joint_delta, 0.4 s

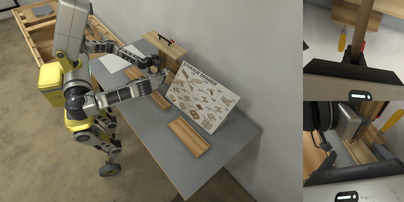R joints 91 -4 -133 59 37 14 41, 561 165 121, 28 80 -53, 90 -4 43, 110. L joints 49 40 -70 94 -17 -73 -89, 616 274 148, 88 40 -27, -42 91 0, 15. Torso joints 444. Base. Camera 239 -709 1001, 17 57 -80, 96 -28 0

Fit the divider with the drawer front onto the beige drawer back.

R500502502503500498498500 L496497498495485502511485 B500500500
